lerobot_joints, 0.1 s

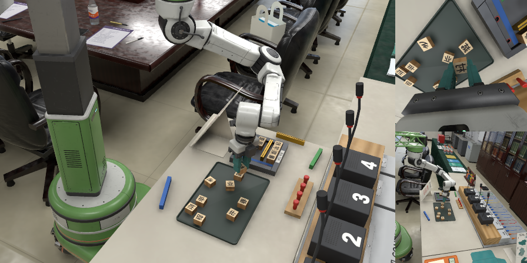R joints -16 65 103 113 -63 -89 -44, 575 -260 93, 0 0 -100, 82 57 0, 29. Torso joints 483. Base. Camera 429 -1313 1042, -1 80 -61, 100 3 3
{"j1.pos": -16.3, "j2.pos": 65.3, "j3.pos": 102.8, "j4.pos": 112.8, "j5.pos": -62.5, "j6.pos": -88.6, "j7.pos": -44.4, "grip.pos": 31, "t1.pos": 483.4, "forward.pos": 0.0, "left.pos": 0.0, "turn_left.pos": 0.0}

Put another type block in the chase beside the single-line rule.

{"j1.pos": -25.5, "j2.pos": 71.8, "j3.pos": 108.4, "j4.pos": 115.8, "j5.pos": -65.6, "j6.pos": -82.7, "j7.pos": -20.1, "grip.pos": 20, "t1.pos": 482.3, "forward.pos": 0.0, "left.pos": 0.0, "turn_left.pos": 0.0}
